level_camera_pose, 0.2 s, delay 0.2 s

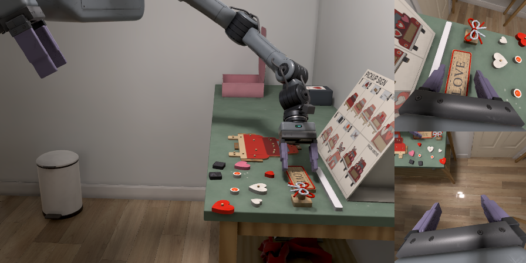R -248 95 687, 43 90 6, 16 -1 -99, 94. L 280 413 1009, -2 77 -64, -100 0 2, 69. Camera 456, 0 30 95, 100 0 0
R438524422543590506516499401094 L570603502498577436400500502069

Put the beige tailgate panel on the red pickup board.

L570607502
